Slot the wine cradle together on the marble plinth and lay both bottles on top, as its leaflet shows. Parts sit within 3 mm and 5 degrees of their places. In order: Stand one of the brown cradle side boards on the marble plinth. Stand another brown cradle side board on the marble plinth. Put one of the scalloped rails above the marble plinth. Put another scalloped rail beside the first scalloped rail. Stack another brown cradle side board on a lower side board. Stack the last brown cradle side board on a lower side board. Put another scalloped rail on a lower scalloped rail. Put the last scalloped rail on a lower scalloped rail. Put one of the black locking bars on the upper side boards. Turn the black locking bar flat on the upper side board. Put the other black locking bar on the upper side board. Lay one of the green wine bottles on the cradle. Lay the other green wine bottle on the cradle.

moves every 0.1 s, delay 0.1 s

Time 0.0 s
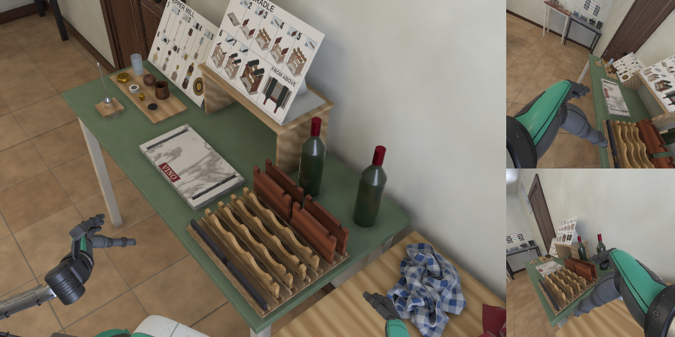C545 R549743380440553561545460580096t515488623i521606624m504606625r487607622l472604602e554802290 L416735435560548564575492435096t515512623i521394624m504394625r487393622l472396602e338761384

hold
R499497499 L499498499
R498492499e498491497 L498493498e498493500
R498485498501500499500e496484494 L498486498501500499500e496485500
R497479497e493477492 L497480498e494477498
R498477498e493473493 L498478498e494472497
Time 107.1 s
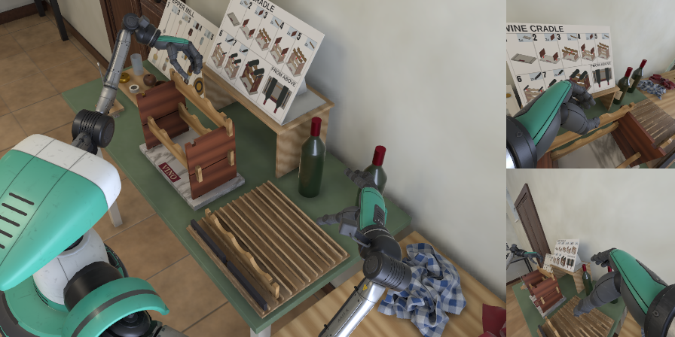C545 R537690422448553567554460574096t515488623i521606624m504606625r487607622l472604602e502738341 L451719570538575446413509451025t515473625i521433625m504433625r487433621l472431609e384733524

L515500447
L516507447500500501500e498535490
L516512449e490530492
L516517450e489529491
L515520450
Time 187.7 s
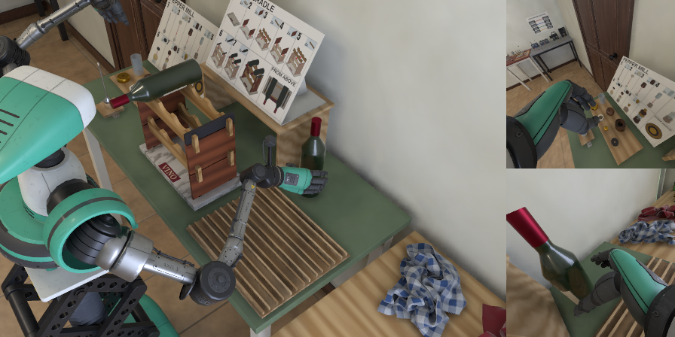C545 R536773523532557576593499462096t515488623i521605625m504606625r487605622l472603603e471763418 L391711637530592526547509412020t515471624i521435626m504436625r487435622l473433610e315707577

R509510523t500503501r500497500l500498501e499498526
R505507515t500508502i500495501m500499500e500497516
R503503507t500501500i500499500m501500500
Rt500504501i500498501m500499500
Rt500508501i500496501m500497500
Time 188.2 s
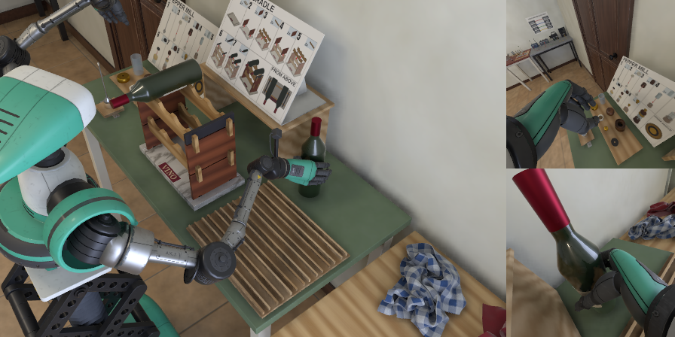C545 R542778536532556576592499462090t515496625i521599626m504603625r487601622l472601604e471762430 L391711637530592526547509412020t515471624i521435626m504436625r487435622l473433610e315707577

Rt500500499i500499500m500498500r500498500l500502499
Rt500500499i500503499m500495500r500496500l500501500
Rt500498499m500495500r500496500
Rt500502500m500495500r500496500l500498501
Rt500503500m500495500r500496500l500496502
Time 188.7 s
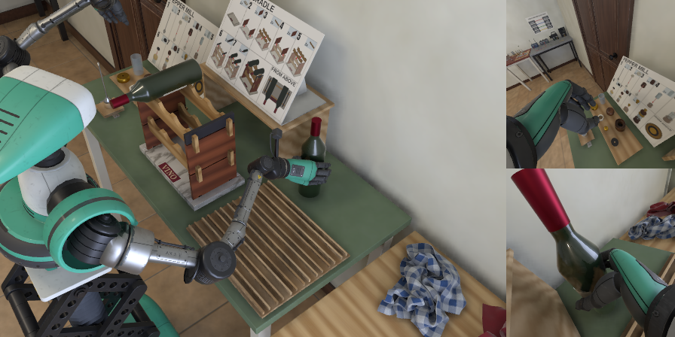C545 R542778536532556576592499462087t515498625i521601626m504598625r487597622l472602604e471762430 L391711637530592526547509412020t515471624i521435626m504436625r487435622l473433610e315707577

Rt500503500m500495500r500496500l500495502
Rt500503500m500495500r500496500l500495502
Rt500503500m500495500r500495500l500495502
Rm499500500r500495500l500494501
Rt500503500m500501500r500495500l500495501
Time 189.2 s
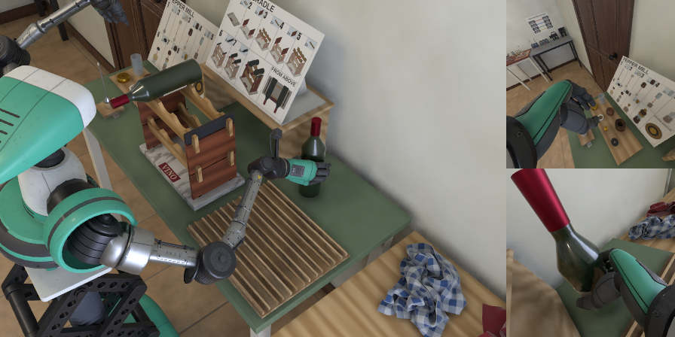C545 R542778536532556576592499462079t515502625i521601625m504592625r487591622l473591609e471762430 L391711637530592526547509412020t515471624i521435626m504436625r487435622l473433610e315707577

Rm500501500r500501500l499497500
R499499500t500502500r500501500l499501499
Rt500503500l499503498
Rl499503498
Rl499504498
Rt500506500i500496501m500498500l499510497
Rt501519499i500489503m500494500r500498500
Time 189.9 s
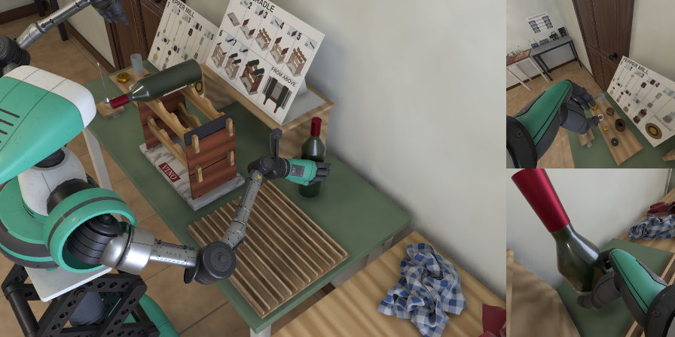C545 R542778536532556576592499462076t515506625i521601625m504593625r487591622l473583611e471762430 L391711637530592526547509412020t515471624i521435626m504436625r487435622l473433610e315707577

Rt502531496i500482503m500491499r500497500
Rt502531495m500490499r501496500
Rt502532494i500484501m500490499r501495500l500501500
Rt502533494i500488500m500490499r500494500
Rm500489499r500494500
Ri500491501
hold
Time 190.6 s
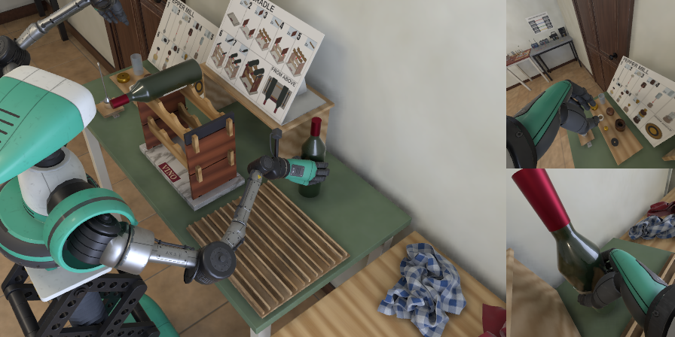C545 R541778536532556576593499462067t516509625i521592627m504592625r487591622l473591609e471762430 L391711637530592526547509412020t515471624i521435626m504436625r487435622l473433610e315707577

hold
R501499499
R502499499501501500500
hold
R501499499
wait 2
R500493499t500532494
R500486498
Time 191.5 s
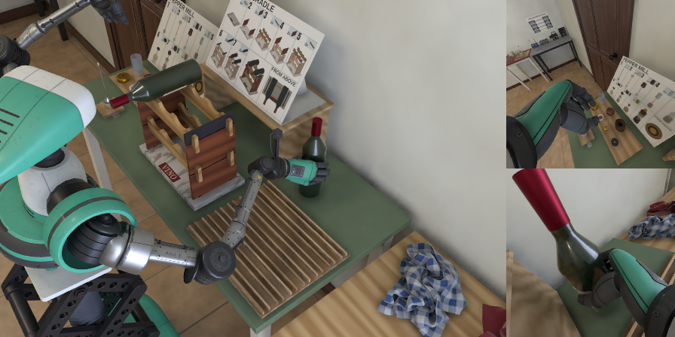C545 R542778536532556576592500462068t516509625i521592627m504591625r487590622l473591609e471763430 L391711637530592526547509412020t515471624i521435626m504436625r487435622l473433610e315707577

R498475495500499499500
R492465492499497497500
R484458489496494494500t506531495
R477452487494491491500e509485478
R474454490492488489500e509483477
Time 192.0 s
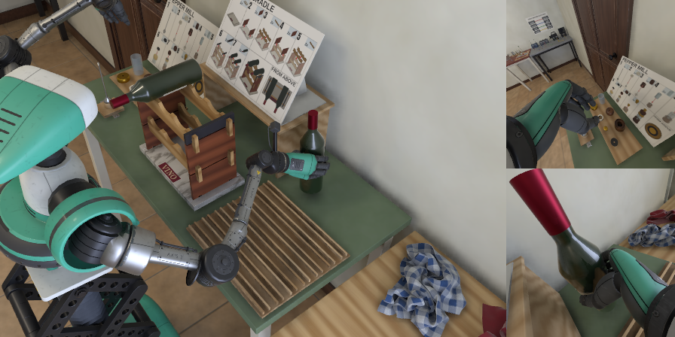C545 R539767533531557576594495465068t511509624i520592627m503592625r487592621l473591609e472760426 L391711637530592526547509412020t515471624i521435626m504436625r487435622l473433610e315707577

R475461494491487488500t506532495e507484481
R476469497491487488500e506487485
R477470498491486488500e505486486
R476473500491486488500e505487488
R477473500491487488500e504486490
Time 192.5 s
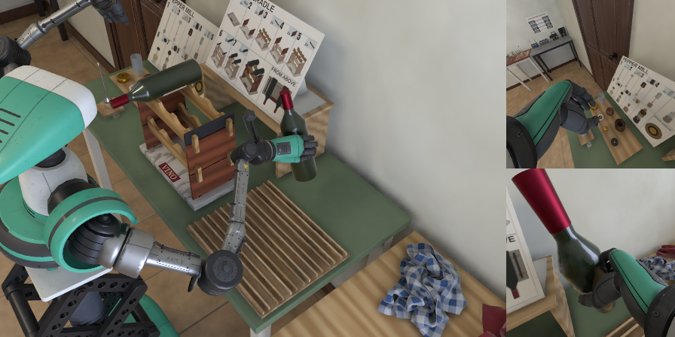C545 R527750530527563573595472489068t514509625i520592627m503591625r487591622l473591609e476753417 L391711637530592526547509412020t515471624i521435626m504436625r487435622l473433610e315707577

R477476500491487489500e504487491
R477476500491487488500e504486491
R477478501491487488500t505533494i500493500e504486493
R478478502491487488500e504486494
R478479502491487488500e503486495
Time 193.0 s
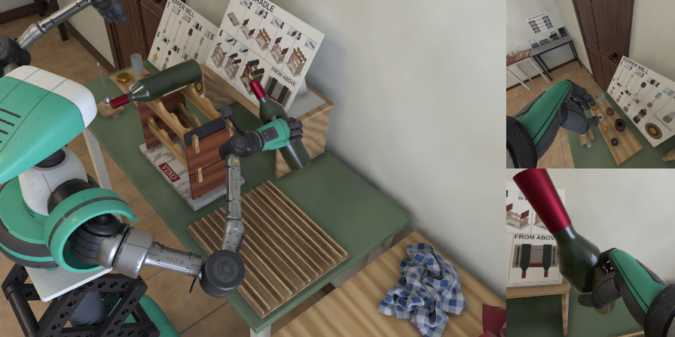C545 R515740531524569568586453517068t515508625i520591627m503591625r487590622l473591609e478746412 L391711637530592526547509412020t515471624i521435626m504436625r487435622l473433610e315707577

R477480502491487489500e503486496
R477479502492487489500t501533494i501493501r500496500e503486497
R477481502492487488500e503486498
R478482503491487488500e503486499
R478482503491487488500t499533494e503485500
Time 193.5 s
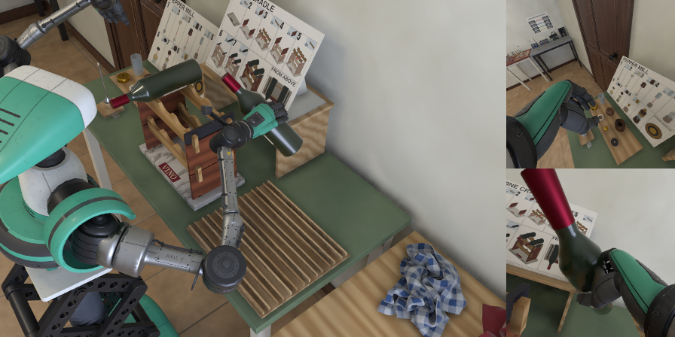C545 R504732533524575562568441544067t517509625i520591626m503591625r487589622l473591609e479740411 L391711637530592526547509412020t515471624i521435626m504436625r487435622l473433610e315707577

R477483503491487488500e503486501
R478484503491487488500e502486502
R478483503491487488500t498532494i501493501r501497500e502486503
R478483503492487488500e502485504
R477485503492487489500e502486506
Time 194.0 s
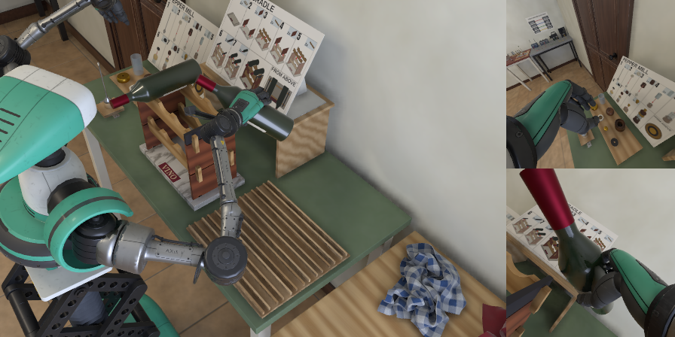C545 R493725535527579555541439567067t517509625i520591627m504591625r487589622l473591609e480732412 L391711637530592526547509412020t515471624i521435626m504436625r487435622l473433610e315707577

R478485504491487489500e502484508
R477486504491487488500t498533494r500495500e502485508
R477487504491487488500e502486508
R478486503492487488500e501486510
R478487504492488488500e501486510
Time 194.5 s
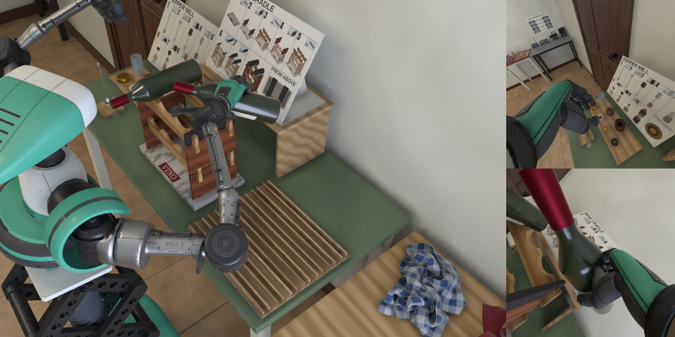C545 R483720537531581549514445582068t517509625i521591627m504591625r487589622l473591609e482725416 L391711637530592526547509412020t515471624i521435626m504436625r487435622l473433610e315708577

R477488504491488488500t497532494i501493501r501496500e500485513
R477489504491487488500e500487513
R478488504492487489500e499486513
R478491504491487489500e499488515
R478490504491487488500e498486517
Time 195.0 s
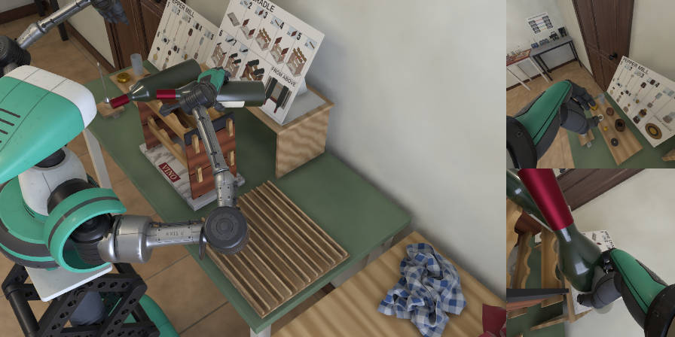C545 R471716540538581544481461590068t517509625i521592627m504591625r488589622l473591609e482719423 L391711637530592526547509412020t515471624i521435626m504436625r487435622l473433610e315707577

R477493504491487488500t496533494r500495500e498487515
R477494505492487488500e497487516
R478496505492487488500e496487517
R478498504492488489500
R480501503492489489500
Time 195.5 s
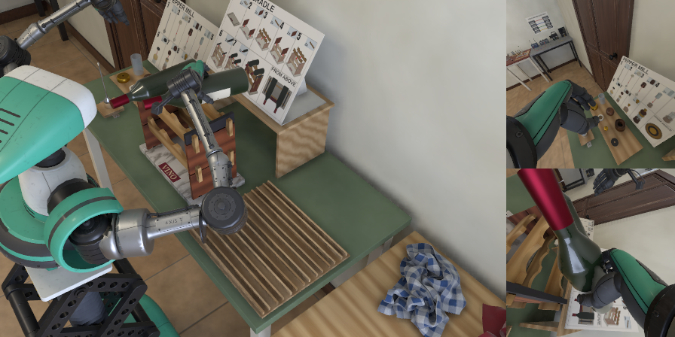C545 R461714543546579540453483587068t517509625i522592627m504591625r488590622l473591609e480712431 L391711637530592526547509412020t515471624i521435626m504436625r487435622l473433610e315707577

R483508503494490491500
R487511502496492493500
R492512500t495532494m500489499
R496508499499499499500
R498503498
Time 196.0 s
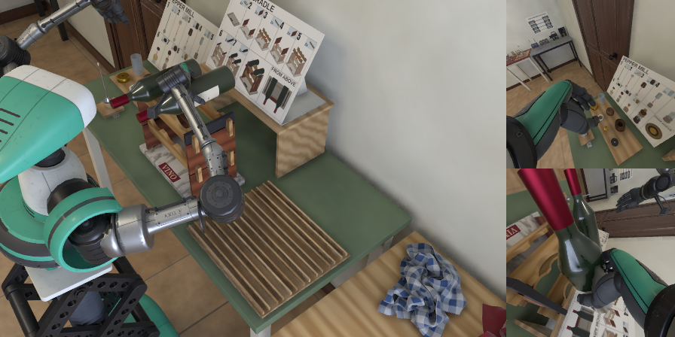C545 R454720545551577540439499579068t517509625i522592627m505591626r488590622l473591609e479711437 L391711637530592526547509412020t515471624i521435626m504436625r487435622l473433610e315707577

hold
hold
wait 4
R498496499
hold
R498496499501500499500
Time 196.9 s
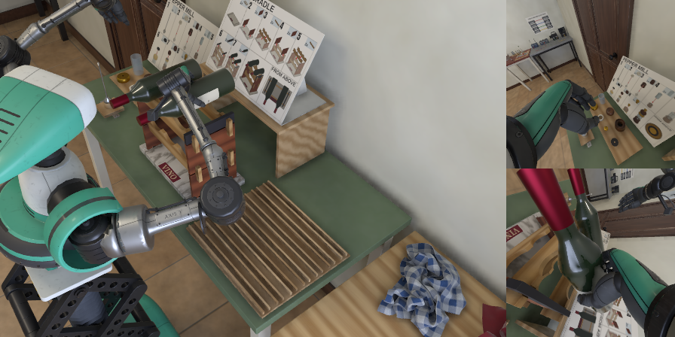C545 R453722545550577539439500579068t516509625i522592627m505592626r488590622l473591609e479712437 L391711637530592526547509412020t515471624i521435626m504436625r487435622l473433610e315707577

R498496498
hold
R498498497500500500500
R497507495499500501500
R496517492499500502500
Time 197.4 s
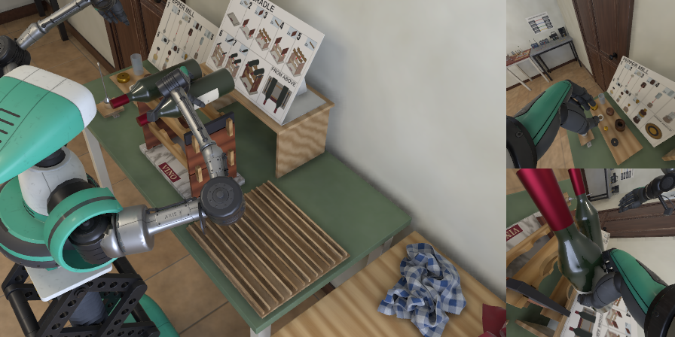C545 R453722545551577539439500579068t516509625i522592627m505592626r488590622l473591609e479712437 L391711637530592526547509412020t515471624i521435626m504436625r487435622l473433610e315707577

R497519493
R499514496
R499509498500500500500
R498506498
R498504499e500500499
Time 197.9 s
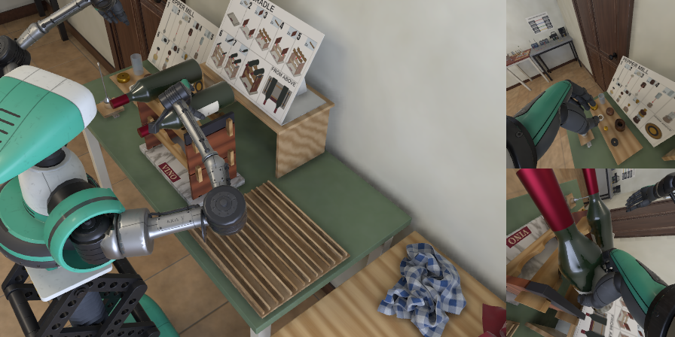C545 R453731543549578538439499579068t516509625i522592627m505592626r488590622l473591609e480717434 L391711637530592526547509412020t515471624i521435626m504436625r487435622l473433610e315707577

R498503499e500499499
R498501498e500500499
R498501498e500501500
R499501498e500502500
R499502499e500501500
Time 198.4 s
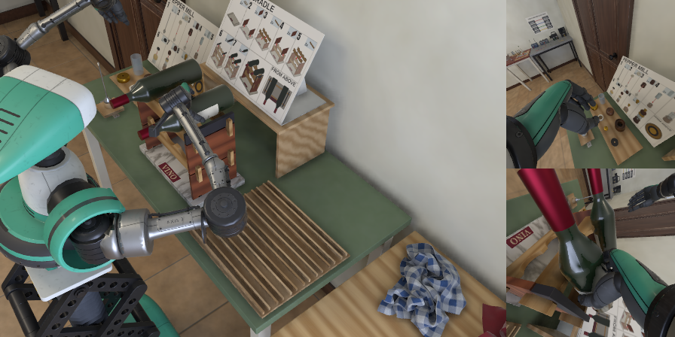C545 R453734543549578538439499579068t515509625i521592627m505592626r488590622l473591609e481718434 L391711637530592526547509412020t515471624i521435626m504436625r487435622l473433610e315707577

R499503499e500500499
R499504499e500501500
Re500501500
Rt500531495
hold
hold
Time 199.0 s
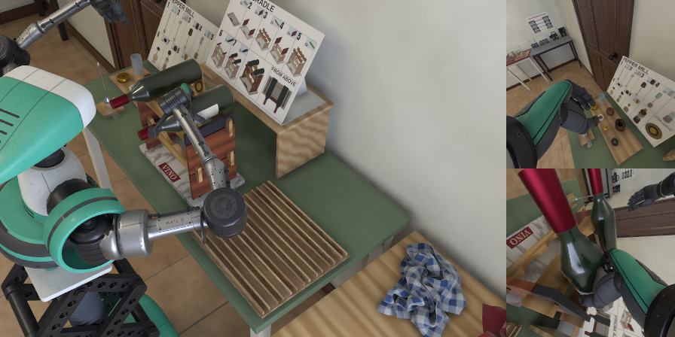C545 R452735543549578539440499580068t513509625i521592627m504592626r487591622l473591609e481718433 L391711637530592526547509412020t515471624i521435626m504436625r487435622l473433610e315707577

R500505500t500516499i501496501m500494500r500497500
Rt499500500i500499500m500499500r500500501
R501504500t500499500i500501500m500501500r500501500l500501500
R501503500t500499500i500501500m500502500r500502500l500502499
Rt500499500i500502501m500503500r500503500l500503499
R500500499t500498500i500502501m500503500r500503500l500504499
R499494498499500500500t501489499i501506499m500508500r500508500l500507497
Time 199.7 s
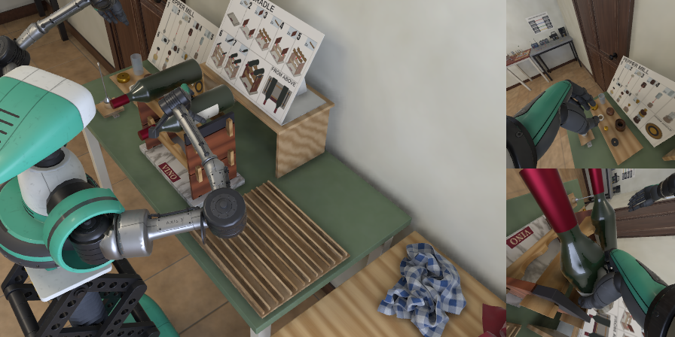C545 R452735543549578539439499579076t513505625i520598626m504595626r487594622l473592608e481718433 L391711637530592526547509412020t515471624i521435626m504436625r487435622l473433610e315707577

R497487497t502488499i501507498m500506500r500506500l499505498
R494474494t502486499i501509497m500509500r500508500l499507497
R491464492t501495500i500505498m500504499r500504499
R489454492t501495499i500501499m500504499r500506499l499507496
R489451492m500502500e494473506
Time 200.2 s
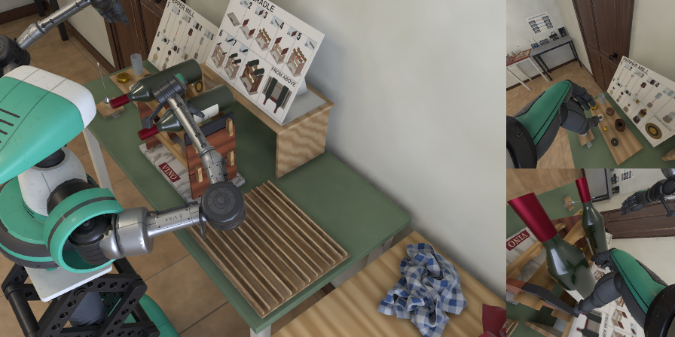C545 R450723540549578538439500579096t515491624i521605625m504604625r487603622l472600605e480713434 L391711637530592526547509412020t515471624i521435626m504436625r487435622l473433610e315707577

R491455493e493475505
R492463494e494480503
R495474496
R497485497
R499492499
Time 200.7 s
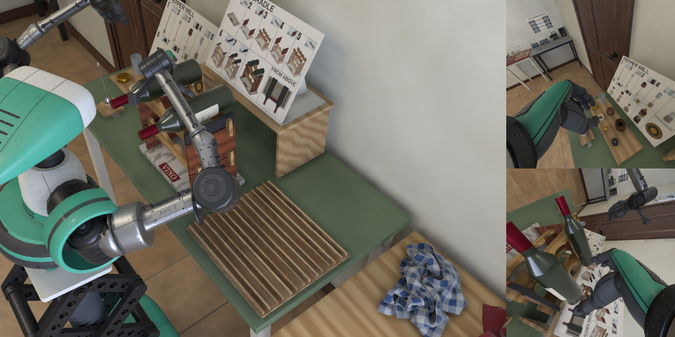C545 R445704537549578538439500579096t515488623i521602626m504606626r487607621l472602604e477702437 L391711637530592526547509412020t515471624i521435626m504436625r487435622l473433610e315708577

hold
hold
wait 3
R500501501
hold
hold
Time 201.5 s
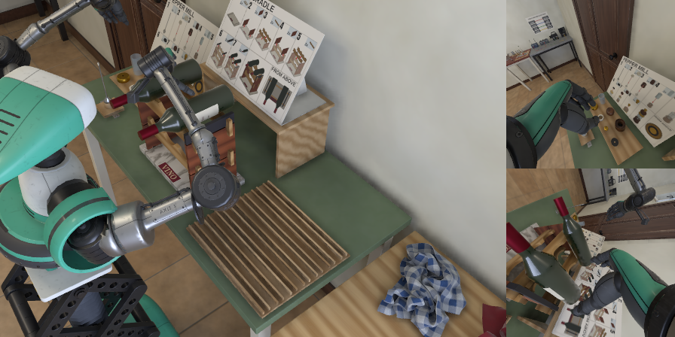C545 R445703538549578538439500579096t515488623i521602626m504606626r487607621l472602603e477701437 L391711637530592526547509412020t515471624i521435626m504436625r487435622l473433610e315708577

hold
hold
hold
hold
Rl500502499
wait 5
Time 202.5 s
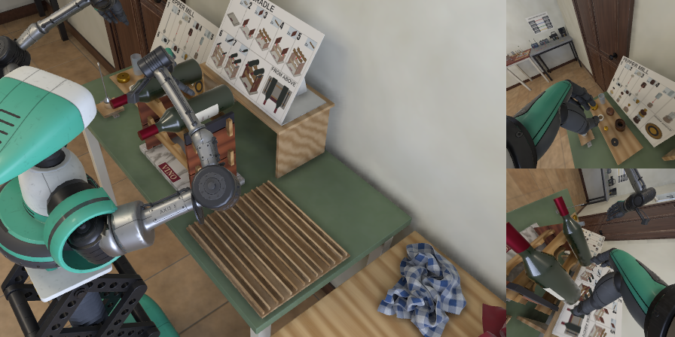C545 R445703538549578538439500579096t515488623i521602626m504606626r487607621l472604602e477702437 L391711637530592526547509412020t515471624i521435626m504436625r487435622l473433610e315708577

hold
hold
hold
hold
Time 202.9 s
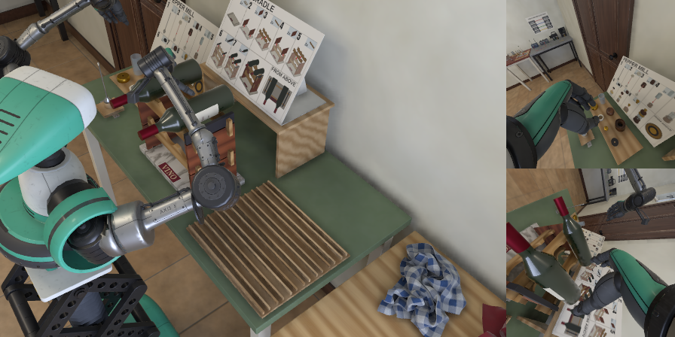C545 R445703538549578538439500579096t515488623i521602626m504606626r487607621l472604602e477702437 L391711637530592526547509412020t515471624i521435626m504436625r487435622l473433610e315708577

hold
hold
hold
hold
hold
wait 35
done
